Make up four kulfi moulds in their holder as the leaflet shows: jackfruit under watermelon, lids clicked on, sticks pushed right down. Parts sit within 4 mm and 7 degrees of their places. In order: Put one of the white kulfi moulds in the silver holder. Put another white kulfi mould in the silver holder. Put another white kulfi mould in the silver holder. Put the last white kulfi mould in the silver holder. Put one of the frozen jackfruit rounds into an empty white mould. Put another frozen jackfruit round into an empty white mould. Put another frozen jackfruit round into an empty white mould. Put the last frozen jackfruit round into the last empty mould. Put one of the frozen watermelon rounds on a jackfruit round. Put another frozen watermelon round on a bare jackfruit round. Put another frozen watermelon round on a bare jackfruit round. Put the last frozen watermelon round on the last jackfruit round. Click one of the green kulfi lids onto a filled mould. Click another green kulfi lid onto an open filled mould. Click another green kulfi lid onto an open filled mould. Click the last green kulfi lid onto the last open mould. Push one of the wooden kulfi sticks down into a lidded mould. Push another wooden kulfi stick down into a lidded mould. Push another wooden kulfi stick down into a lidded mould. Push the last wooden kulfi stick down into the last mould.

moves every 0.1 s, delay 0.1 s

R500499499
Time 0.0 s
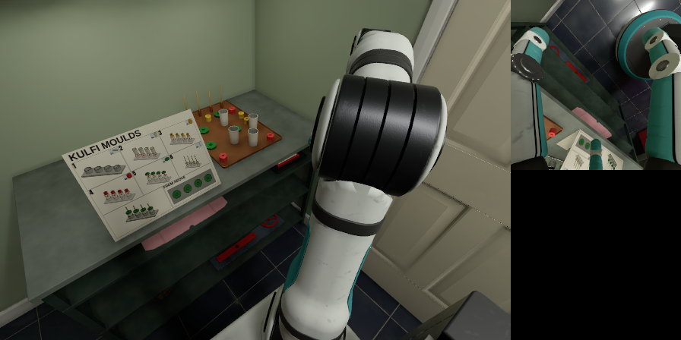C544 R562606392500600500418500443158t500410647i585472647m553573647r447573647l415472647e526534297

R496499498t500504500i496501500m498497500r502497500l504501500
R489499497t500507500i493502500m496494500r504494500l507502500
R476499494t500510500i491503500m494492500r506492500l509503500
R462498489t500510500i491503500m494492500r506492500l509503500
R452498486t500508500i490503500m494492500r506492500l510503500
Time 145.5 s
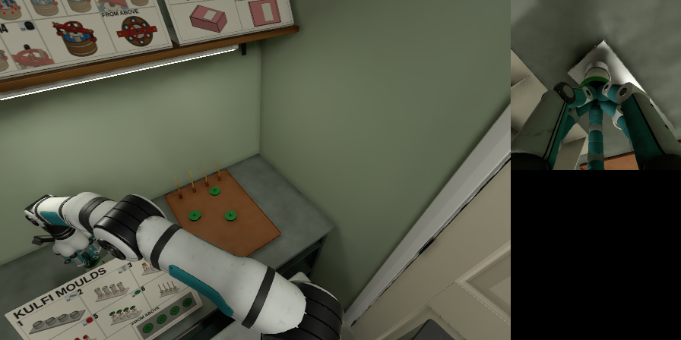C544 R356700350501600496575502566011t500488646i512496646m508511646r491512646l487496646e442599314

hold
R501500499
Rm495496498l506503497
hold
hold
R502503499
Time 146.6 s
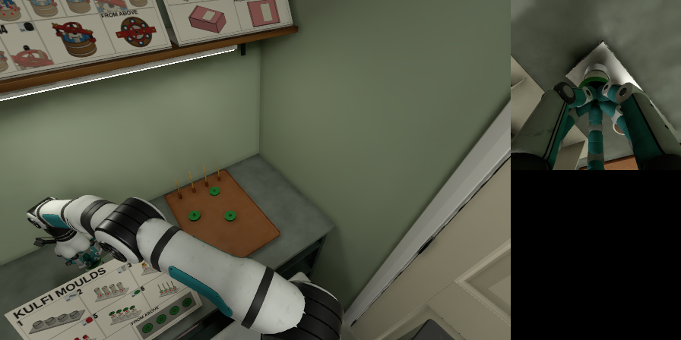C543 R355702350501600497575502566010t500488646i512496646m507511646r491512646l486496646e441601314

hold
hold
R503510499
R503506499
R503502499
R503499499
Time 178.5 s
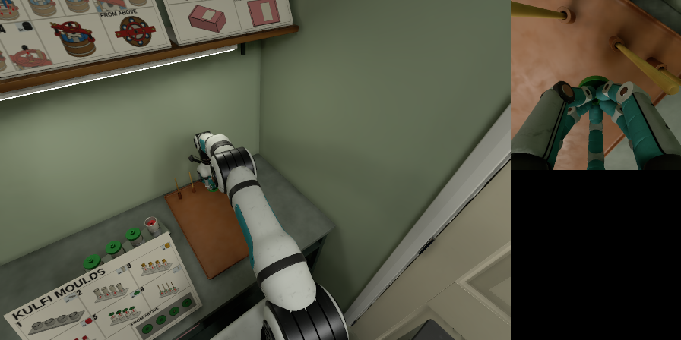C544 R448706441500600501599500514010t500487646i513496646m508510646r492511646l487496646e485595356

R488471457499495500500
R481474457500495500500
R472481459499495500500
R464488462499495500500
R458493466499495500500
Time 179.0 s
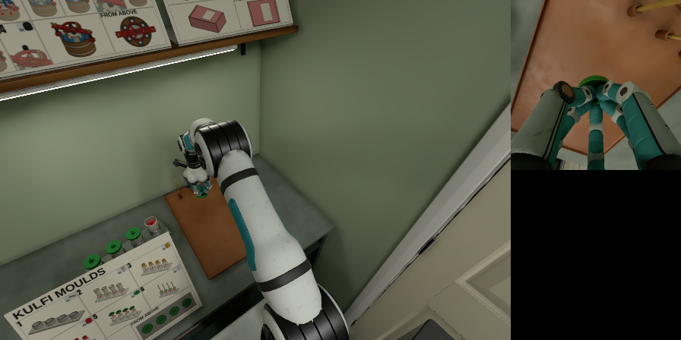C544 R439694421500600500598500522011t500487646i513496646m508511647r492511646l487496646e482577346

R456496468499495500500
R455498470499495500500
R455499471499496500500
R455500471500496500500
R457501471500496500500
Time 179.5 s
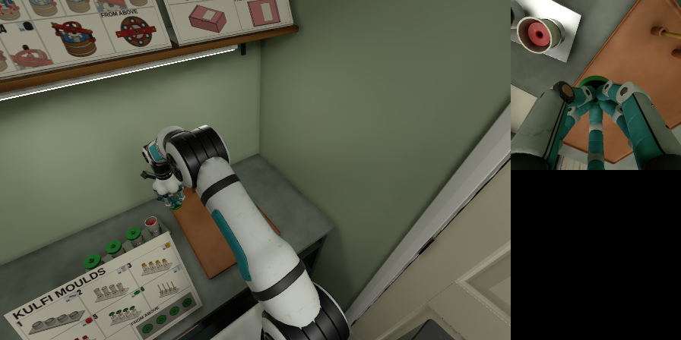C544 R413692402501600499595499531011t500487646i513496646m508511647r492511646l487496646e469577336

R459503473500496501500
R468504479499497501500
R479503486i497502499m496495497r504496497l505501497
R490501493500499501500
R497499497
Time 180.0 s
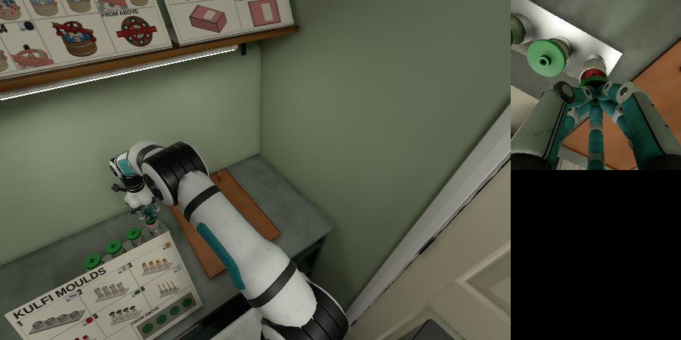C544 R395694391501600499593500536010t500487646i513496646m508511647r492511646l487496646e461582332

hold
hold
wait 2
R502499500
R502499501
hold
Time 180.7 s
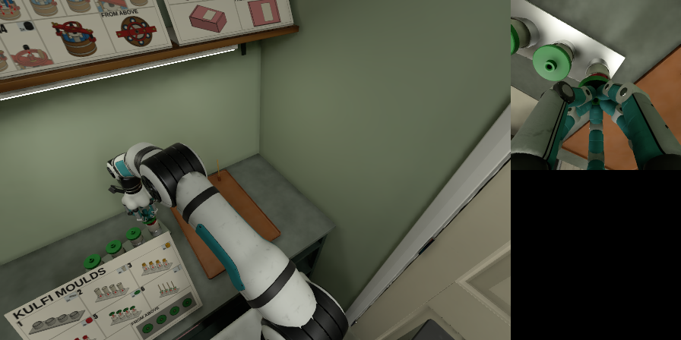C544 R394694391500600499593500537010t500487646i513496647m508511647r492511646l487496646e461582332

R502499500
hold
hold
R502504500502500500500
R502509500504500501500
R501511500503500501500i496501497r503496497
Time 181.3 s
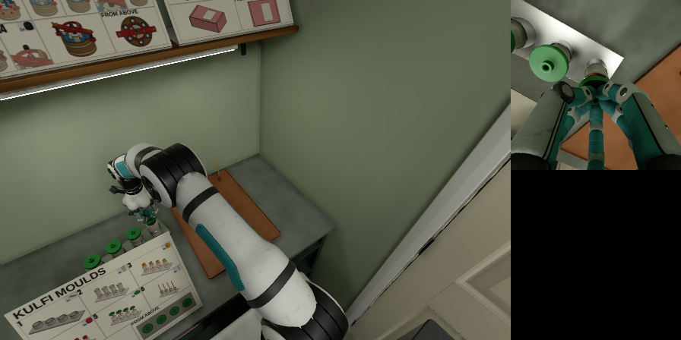C544 R395696391500600501593499537010t500487646i513496647m508511647r492511646l487496646e461582332

R501510500
R502510500501500500500
R502509500
hold
hold
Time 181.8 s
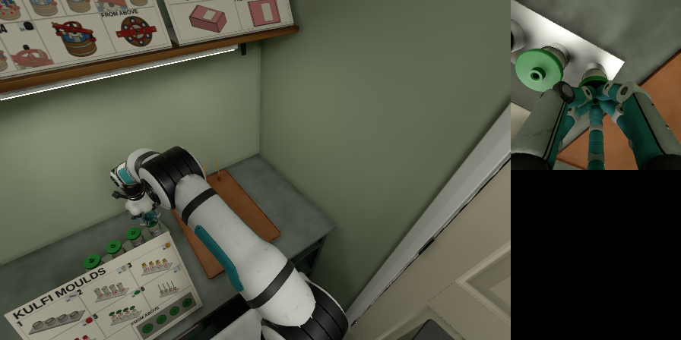C544 R395701392500600504593499537010t500487646i513496646m508510647r492511646l487496646e460584332

hold
R501502500
R501505499
R502507499
R502510499
R502512499
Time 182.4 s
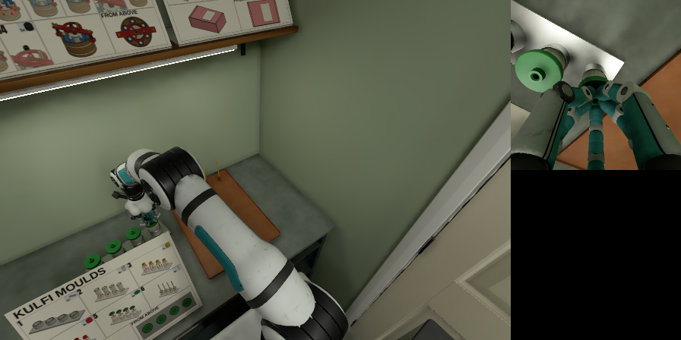C543 R394702392499600504593499537010t500487646i513496646m508510646r492511646l487496646e459585333

R502514499i495502498
hold
hold
R502510499
R502506499
R502503499
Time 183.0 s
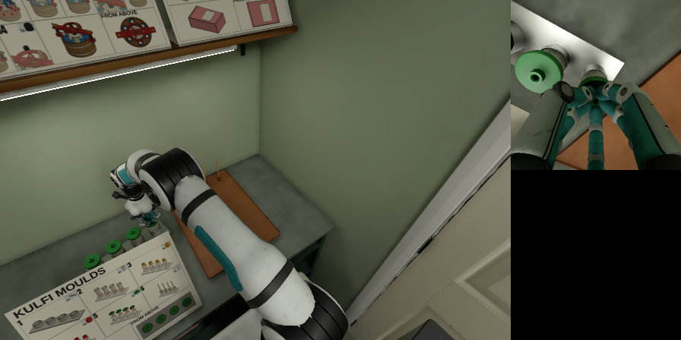C543 R394702392499600504593499537010t500487646i513496646m508511646r492511646l487496645e459585333

R503499499
hold
R502499500
hold
hold
R502498499
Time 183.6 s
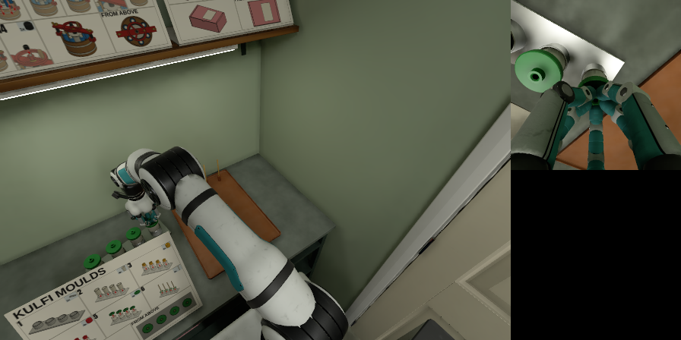C544 R395702392500600504593499537011t500487646i513496646m508511646r492512646l487496646e460584332

R501497499t500502499i497501498m497496498r502496498l504501498
R501497500t500501499i499500499m499499499r501499499l501500499
Rt500499500i501500500m500501500r500501500l499500500
Rr500501500
Rt500499500i501500500m501501500r500501500l499500500
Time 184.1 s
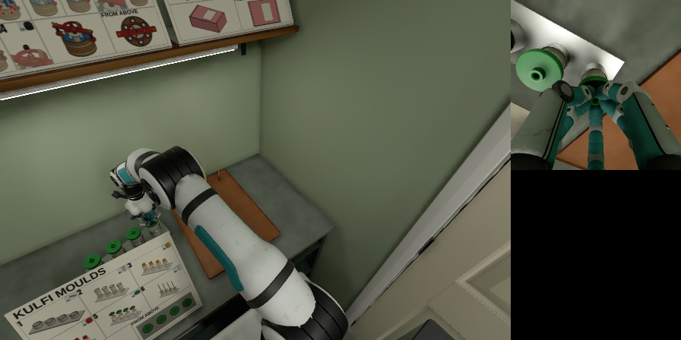C544 R395701392500600504593499537013t500486646i514496646m508512647r491513646l486496646e460584332

Rt500499500i501500500r499501500
Rt500497500i503499500m502502500r498503500l497499500
Rt500495500i505498500m503505500r497504500l496498500
Rm503504500r498503500l496498500
hold
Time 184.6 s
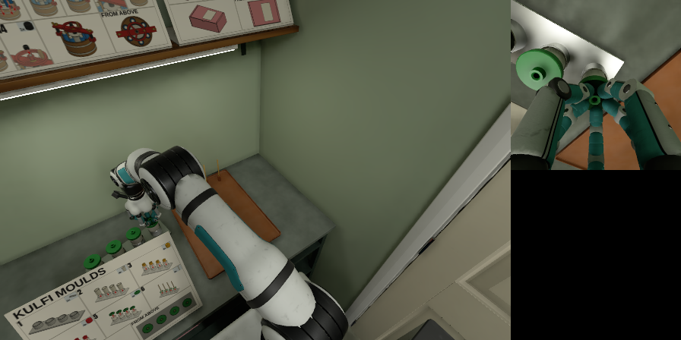C544 R395701392500600504593499537022t500481646i518494646m511515647r489516646l482494646e460584332

R501498500
R502493500r499500501l499500501
R503486503500499500500t500501501i499500501m499498500r500499501l500500501
R506477511501496500500t500500501i500501500m499499499r499500500l500501500
R509471520502494500500t500504498i495502497m496495497r503495497l506502497
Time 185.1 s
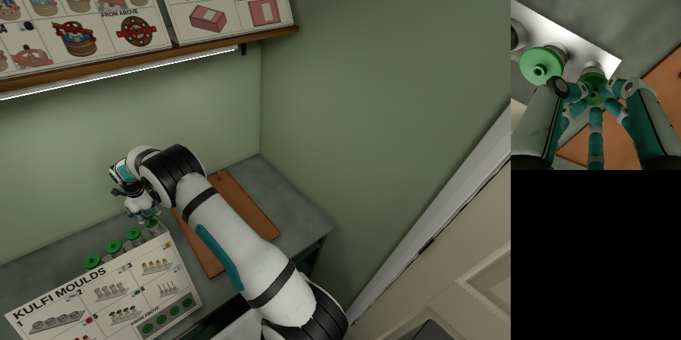C544 R395696394500600504592499539023t500481647i519494647m511515647r488516647l481494647e462581332

R512469530502492500500t500502500i498501500m499499500r501499500l502501500
R514473536503490500500t500502500i499500500m500499500r501499500l501500500
R516482542503490499500t500503498i496501498m498497498r502497498l503501498
R517490545503490499500t500501500i500500501m500500501r500500501l500500501
R518496546503491500500t500501500i499500500m499499500r501499500l502500500
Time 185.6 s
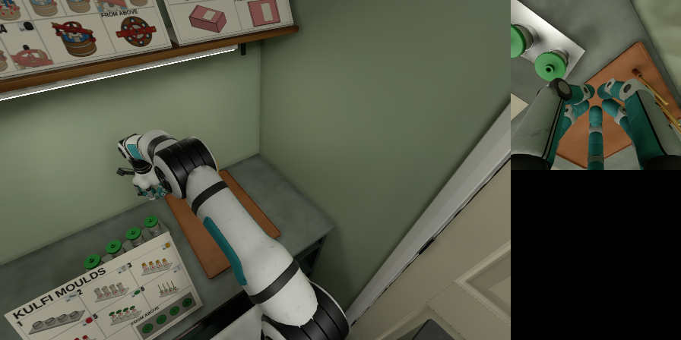C544 R402684414499600509584496555015t500485645i515495645m509512645r490513645l485495645e467583338

R518498545503491500500t500503500i497501499m498497499r502497499l504501499
R517500542503491500500t500499501i500500501m501501501r500500501l500500501
R515501538502492500500
R511500527502495500500
R507500516502497500500
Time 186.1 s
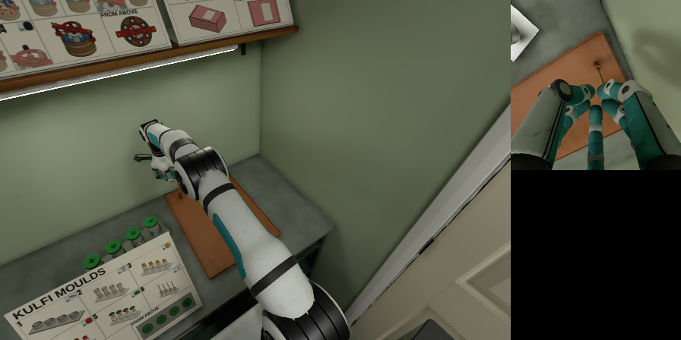C544 R410684436498599512575493566017t500484647i516495647m510513647r490513647l485495647e470597347

R504499507l499500500
R503499501
hold
hold
hold
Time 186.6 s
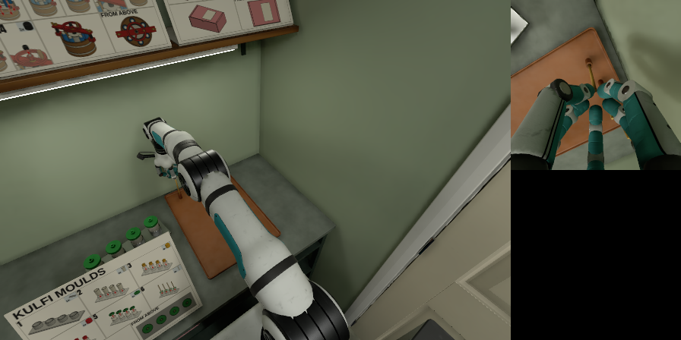C544 R411684438498599514574493567017t500484647i516495647m510513647r490513647l484495647e470599348

hold
R501503500
R500508500
R500515500
R499519500
R500521500
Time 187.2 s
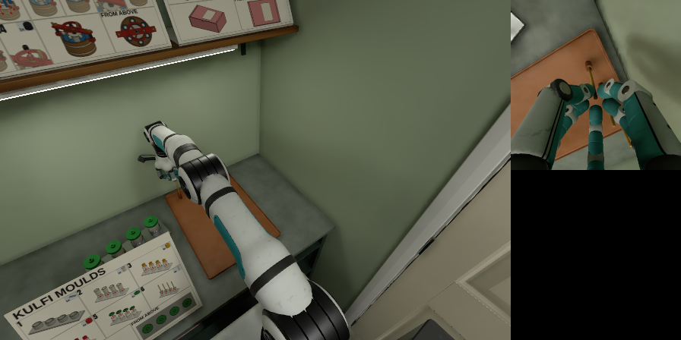C544 R410689438498599513574493567017t500484647i516495647m510513647r490513647l484495647e470602349

R501519500
R502514500
R502509499
R502504499
R501501499
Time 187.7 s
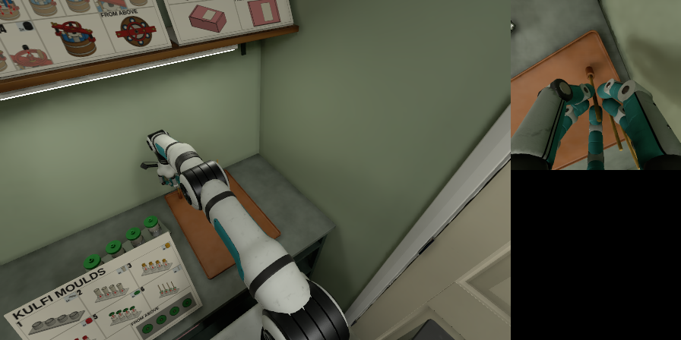C544 R410698438498599513574493567017t500484647i516495647m510513647r490513647l484495647e469608350

hold
Rt500502500i498501500m499499500r502498500l502500500
R502499499t500505500i494502500m497496500r503495500l505501500
Rt500506500r504495500
Rt500506500i494502500m497495500r504495500l506502500
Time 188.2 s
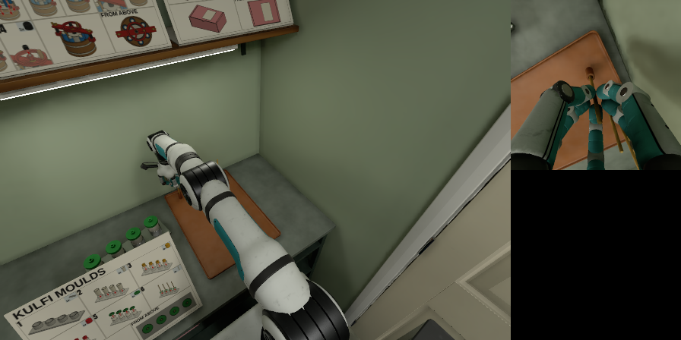C544 R410698438498599514574493567011t500487647i513496647m509512647r492511647l486495647e469609350

Rt500506499i493502499m497495499r504495499l506502499
Rt500507499i492502501m496495499r505493501l506502499
R502498499m495493501l508503501
R502492499t500504499i493503500m495493501l509502501
R502485499t500505496i491503494m496495495r506490493l508502494
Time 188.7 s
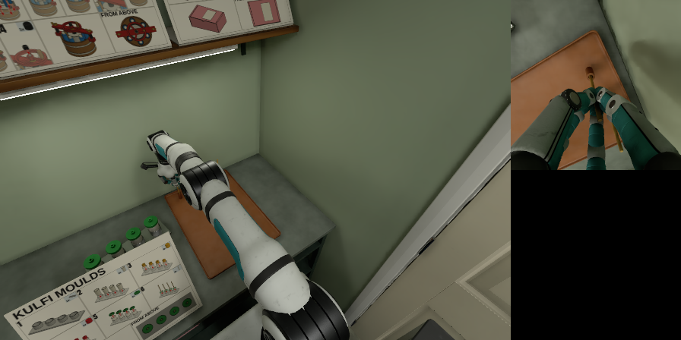C544 R410697438498599514574493567002t500492648i508497651m506508651r495508652l490498651e469608350

R501474499i491503493m495494492l507502492
R502469499i492503494r505493494
R502472499t500504498i493503495m496496495l505502495
R502481499l505501497
R501490499m497495496
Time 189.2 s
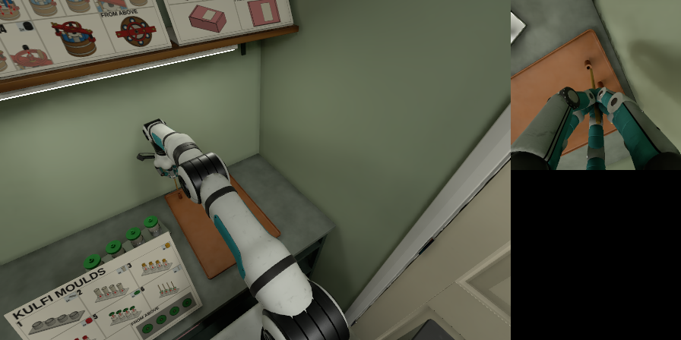C544 R410685438498599514574492567001t500492647i507497649m505507647r495508650l491498647e470601349

hold
hold
hold
R499496494500499500500
R495492488499498500500
R488486478499497500500
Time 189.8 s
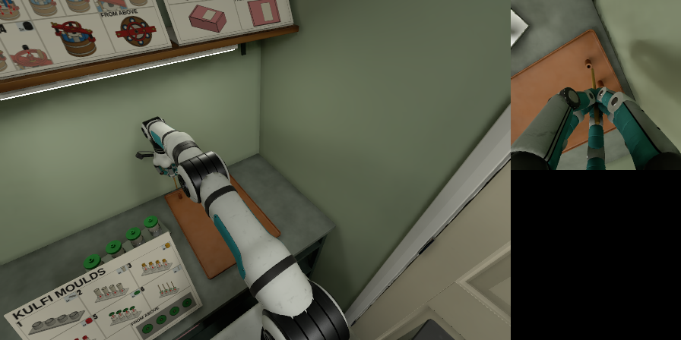C544 R409683436498599513573493568001t500492647i507497649m505507646r495508650l491498647e470598347

R483482469499496499500
R479479462500494499500
R477481458499494499500
R476484457499494499500
R475488457499494499500
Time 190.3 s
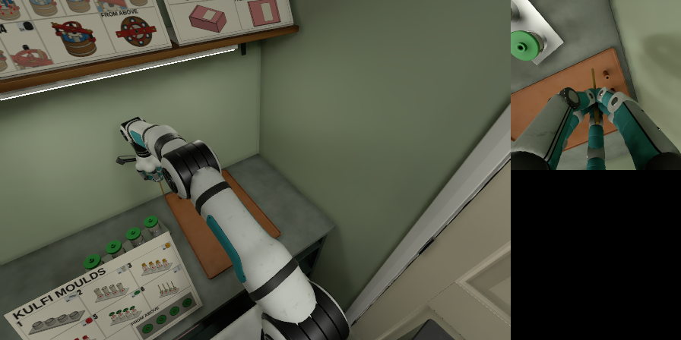C544 R398674418498599512567492574001t500492647i507497649m505507646r495508650l491498647e465583337

R475491456499494499500i493502496r506494495l504501497
R475494455499494499500
R475496455499494499500
R475497456499494499500
R475499456498494499500
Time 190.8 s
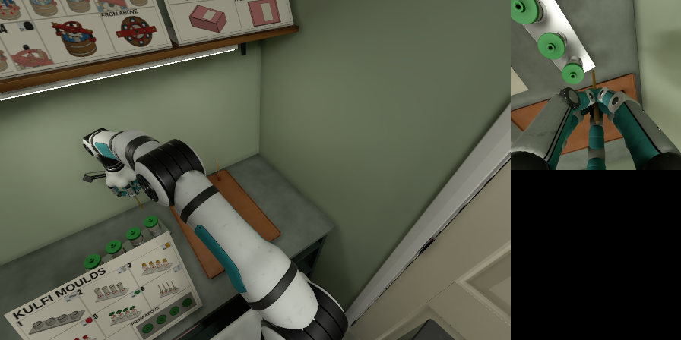C544 R383671394499599511557492582002t500492647i508498649m506507646r495508649l491498647e460576326

R475499456498494499500
R475499455499494500500
R474499455499494500500t500505497i492500496m496495497r505494496l504501499
R474500455499493499500
R475502456499494499500
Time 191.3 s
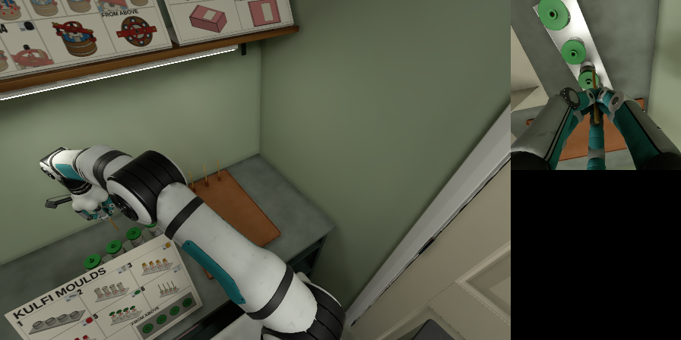C544 R368671369499600509547493588002t500492647i508498649m506507646r495508649l491497647e453577316

R477502459499495500500i492502496m496495496r505493496
R480502463499495500500r505494497
R485501473499496500500i492504495r505494496
R491500484499497500500i491503495
R497499492
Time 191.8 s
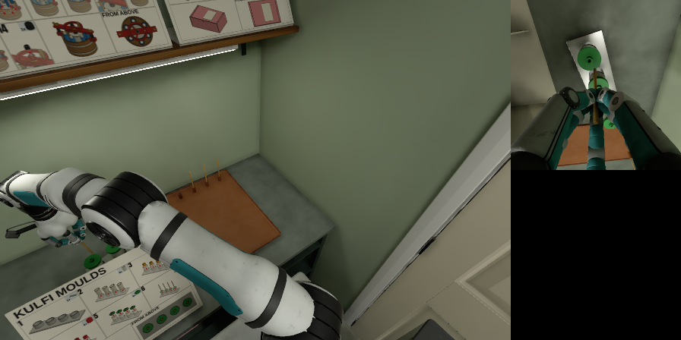C543 R357672351500600508539493592002t500492647i507498649m505507646r496508649l490497648e448580309

R501499498500500500500m497496498
hold
R502499500
hold
R501500500499500499500i492501495m497496497r504493496l505502497
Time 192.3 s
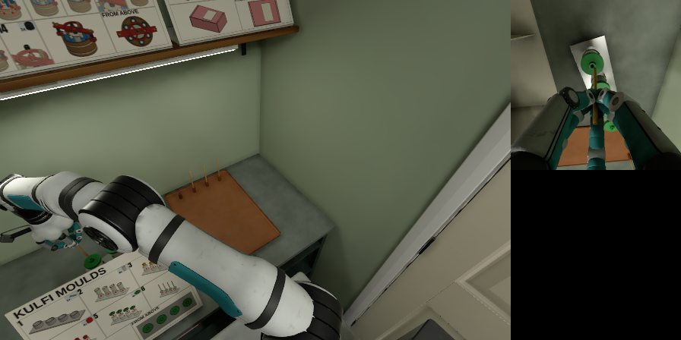C544 R356672350500600507538493592002t500492647i507499649m505507647r496509649l490497648e447581309

R501501500498500498500
R501502501497500497500
R502502501
R502501500499500499500
hold
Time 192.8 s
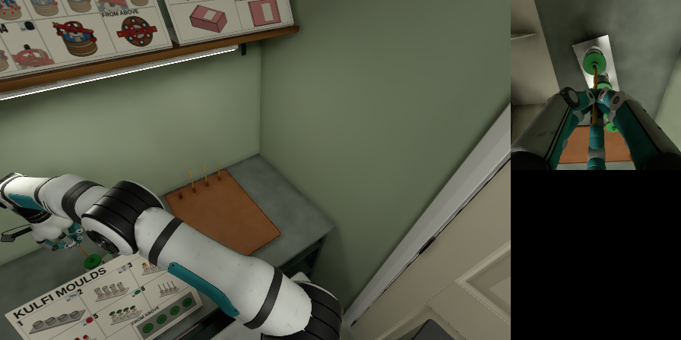C544 R356674350504600504538495592001t500492647i507499648m505507646r496509649l490497648e446585310

hold
hold
R502500500499500499500
R501502500499500498500
R501504500499500498500t500506497i493501497r503492496
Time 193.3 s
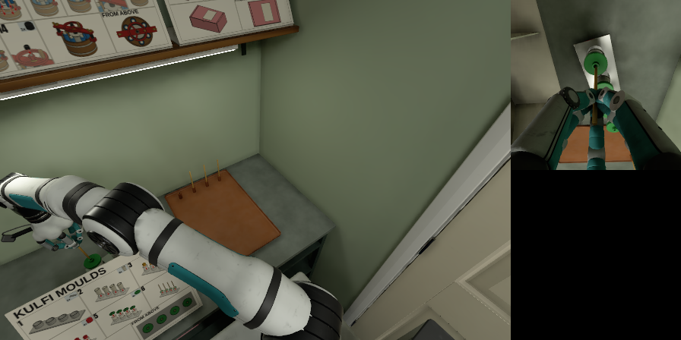C544 R356674350506600503538495592001t500492647i507499648m505507646r496509649l490497648e445588310

R501504500
R502502500i492503496
hold
hold
hold
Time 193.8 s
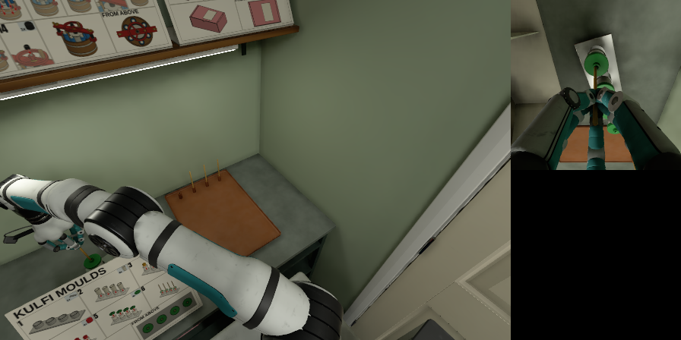C544 R356676350507600502538495592002t500492647i507497648m505508646r495508649l490498648e444589311

R501504500
R501511500
R502520499
R502527499
R502529499
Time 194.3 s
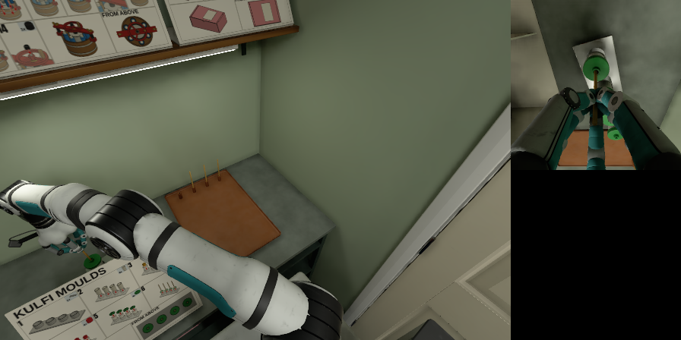C544 R356683350507600502538495592002t500492647i507497648m505508646r495508649l490498648e443592311

R502527500
R502520500
R502513500
R502508499
R502507499t500504498i495502497m498496498r503495497l504501498
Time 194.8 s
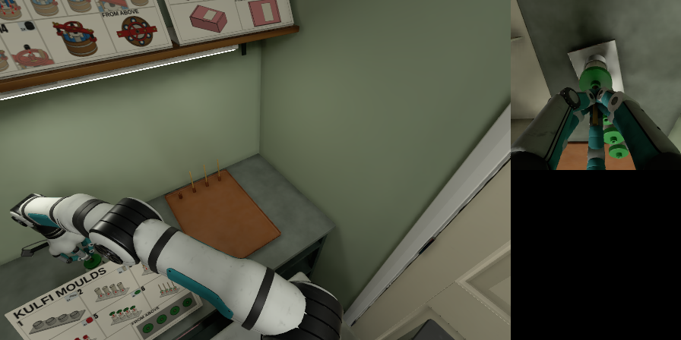C544 R356695350507600502538495592002t500492647i507497648m505508646r495508649l490498648e441599312

Rt500501499i498501499m499499499r501498499l501500499
Rt500499500i501500499m500501500r500500499l499500500
R502501500m500501500r499501499
Rt500499500i501500499m501501500l499500500
Rt500499500i502499500
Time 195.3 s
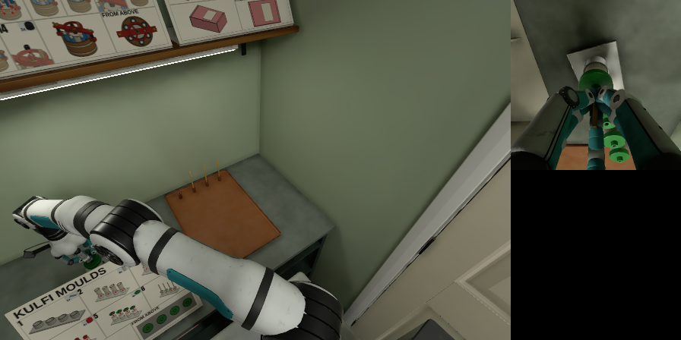C544 R356697350507600502538495592005t500491647i508497648m505509647r494510649l489497648e441600312

Rt500496500i504499500m502502500r498503500l497499500
Rt500493500i509498500m505505500r495505499l495498500
Rt500493499i508499499m505505500r496505498l495498499
Rm503503500r497503498l497498499
Rt500498500i503500500r499501499
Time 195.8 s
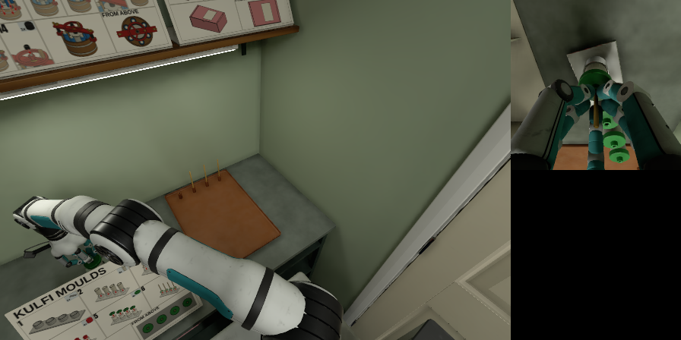C544 R356697350507600502538495592018t500483646i516495647m510514647r490514647l484495647e441599312

Ri501500500
Ri499499500r500499500
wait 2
R502491499
R502482499
R501471500
R502465500
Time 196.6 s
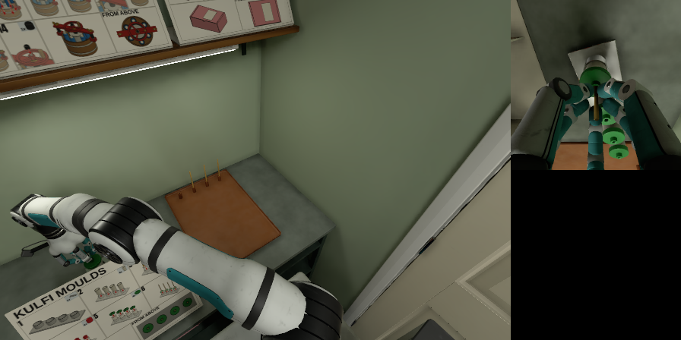C544 R356692350507600502538495592019t500483647i516494647m510514647r490514646l484495647e442595311

R503469502
R506479506
R514487517501502500500
R522491528501503501500
R529495537500504502500
